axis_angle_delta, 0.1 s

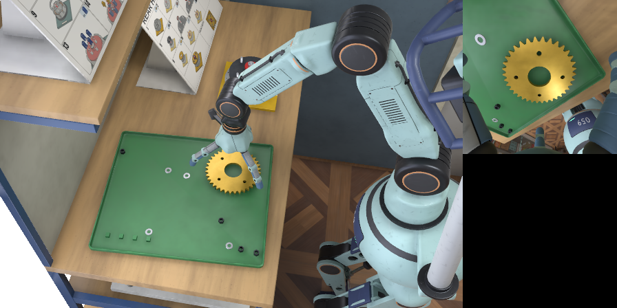R 420 -51 59, 0 0 -100, -95 -31 0, 142, tips 0 -109 127, 93 54 131, -92 53 131. Base. Camera 290 795 1255, 9 -59 -81, -98 -17 1

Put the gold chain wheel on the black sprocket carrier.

position: 0.0 0.0 -0.5; thumb: 0.0 1.2 1.0; index: -1.1 -0.7 0.8; middle: 1.1 -0.7 0.8
base: 0.0 0.0 0.0
